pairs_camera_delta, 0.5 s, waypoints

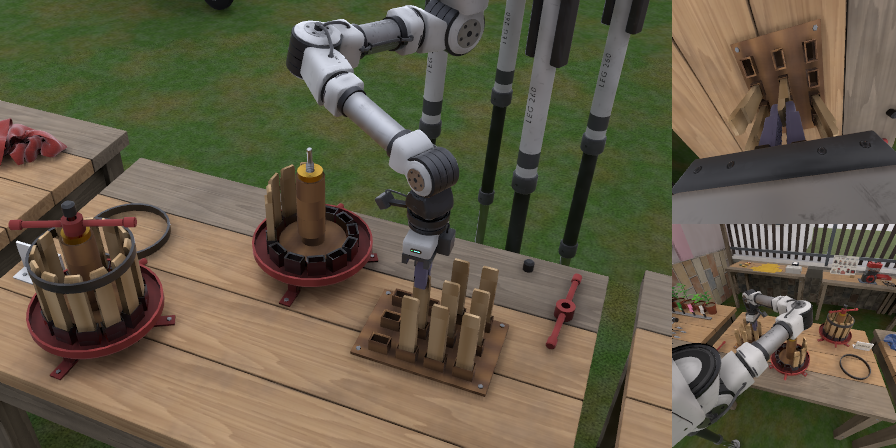R 150 95 1282, 1 78 62, 40 -57 72, 8. Base. Camera 1016, -1 -78 -62

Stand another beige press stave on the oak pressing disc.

position x=-3 y=-57 z=-35 rotation rx=+0.0 ry=-0.4 rz=-0.3 grip=-8 | base forward=+0 left=+0 turn_left=+0.0
